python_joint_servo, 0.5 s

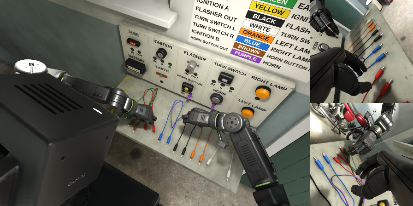R joints 43 47 -54 101 105 -56 -81, 476 -90 138, 26 35 -90, -28 92 27, 21, tips 13 22 104, 20 56 105, 6 56 105, -8 33 56, -18 32 50. L joints 68 53 -100 122 46 -35 9, 420 82 81, 20 0 -98, -30 95 -6, 21, tips 13 -22 105, 20 -56 105, 5 -56 106, -8 -34 55, -18 -33 49. Torso joints 765. Base. Camera 80 -153 868, 47 27 -84, 49 -87 -1
right.servo_j([0.751, 0.822, -0.943, 1.769, 1.825, -0.976, -1.415])
right.gripper.move(0.021)
right.move_thumb(0.013, 0.022, 0.104)
right.move_index(0.020, 0.056, 0.105)
right.move_middle(0.006, 0.056, 0.105)
right.move_ring(-0.008, 0.033, 0.056)
right.move_little(-0.018, 0.032, 0.050)
left.servo_j([1.181, 0.920, -1.738, 2.122, 0.802, -0.612, 0.151])
left.gripper.move(0.021)
left.move_thumb(0.013, -0.022, 0.105)
left.move_index(0.020, -0.056, 0.105)
left.move_middle(0.005, -0.056, 0.106)
left.move_ring(-0.008, -0.034, 0.055)
left.move_little(-0.018, -0.033, 0.049)
torso.move(0.765)
base.move(0.000, 0.000, 0.000)

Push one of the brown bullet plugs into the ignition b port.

right.servo_j([0.697, 0.809, -0.907, 1.860, 1.948, -0.897, -1.173])
right.move_thumb(0.013, 0.022, 0.105)
right.move_middle(0.006, 0.057, 0.105)
right.move_little(-0.018, 0.033, 0.050)
left.servo_j([1.137, 0.896, -1.715, 2.027, 0.918, -0.642, 0.278])
left.move_thumb(0.013, -0.022, 0.104)
